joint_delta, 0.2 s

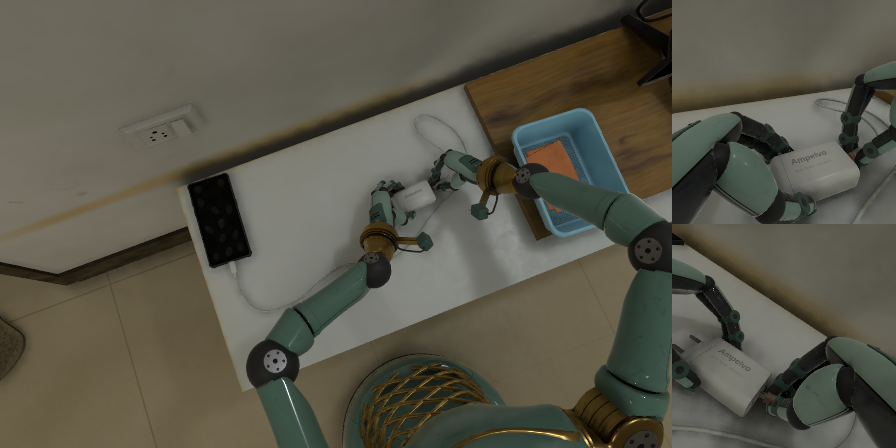R joints 120 31 20 86 13 -11 -38, 498 -166 20, -7 37 -93, 99 15 -1, 0, tips 10 33 104, 17 44 105, 3 46 107. L joints 85 10 74 83 33 39 -51, 491 -96 17, 8 -66 -74, -99 -12 0, 38, tips 12 -12 104, 19 -61 105, 4 -63 105. Torso joints 228. Camera 306 102 917, 20 -7 -98, -36 -93 -1

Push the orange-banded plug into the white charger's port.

R497494503496502497503500t511536477i498475485m502481488 L495492501492494501503485t506460485i498526490m500514496
